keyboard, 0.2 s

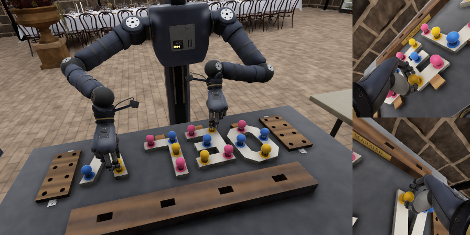R -236 487 455, 0 100 0, 9 0 -100, 26, tips 15 26 124, 23 66 126, 6 67 126, -10 41 61, -22 40 55. L 123 488 654, 0 100 0, -3 0 100, 27, tips 15 -25 124, 24 -66 125, 6 -67 126, -10 -42 58, -22 -41 53. Base. Camera 553, -3 57 82, 100 6 0

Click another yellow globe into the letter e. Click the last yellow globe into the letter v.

R> d1 f2 x15 index 0 1 1 ring 0 0 1 little 0 0 1 L> f3 x15 ring 0 1 1 little 0 0 1
